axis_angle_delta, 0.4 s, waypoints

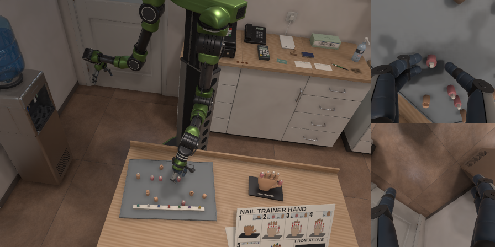R 248 -611 864, 0 0 -100, 100 0 0, 126, tips 0 -75 146, 12 74 147, -12 74 147. L 434 415 904, 0 0 -100, 98 20 0, 39, tips 0 29 146, 12 -28 146, -12 -28 147. Base. Camera 1063 1015 2182, -52 -48 -71, -72 69 6

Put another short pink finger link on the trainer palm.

right position: 0.0 0.0 0.0; rotation: -0.55 -0.84 -0.01 0.1
left position: 0.0 0.0 -1.4; rotation: 1.00 -0.02 0.03 0.5; gripper: 2.0; thumb: 0.0 -1.3 -0.1; index: 0.0 1.1 -0.1; middle: 0.0 1.1 -0.1
base: 0.0 0.0 0.0
